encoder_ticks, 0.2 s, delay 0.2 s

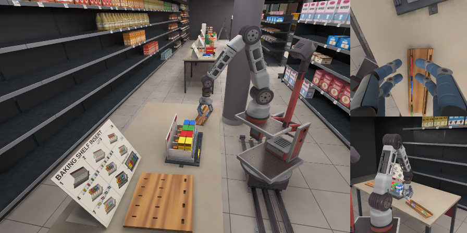R joints 27 15 130 1 33 26, 654 -182 87, 2 0 -100, 60 -80 1, 28, tips 18 -21 147, 18 22 147, -18 22 147, -18 -22 146. Torso joints 368. Base. Camera 1409 766 747, -41 -77 -49, -87 48 -4
2357,2223,3530,2055,2428,2339,28,18,-21,147,18,22,147,-18,22,147,-18,-22,146,368,0,0,2048

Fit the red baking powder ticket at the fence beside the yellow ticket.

2378,2242,3520,2049,2428,2326,27,18,-22,147,18,22,147,-18,22,147,-18,-22,146,368,0,0,2048
